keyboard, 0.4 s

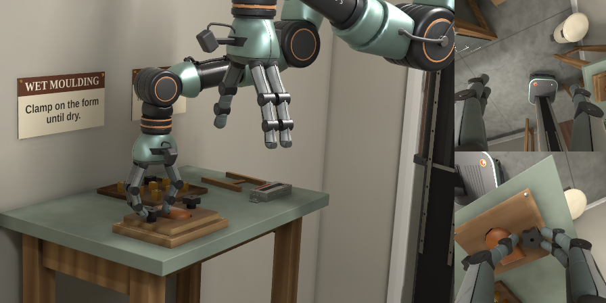R -125 407 1419, -1 100 1, -85 0 -53, 36, tips 0 -28 148, 12 25 148, -12 25 147. L 36 174 1018, 0 100 0, -51 0 86, 126, tips 0 75 145, 12 -74 147, -12 -74 147. Base. Camera 469, 1 20 98, 100 -5 0

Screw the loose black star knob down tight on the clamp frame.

R> a1 f2 x8 thumb 0 2 -1
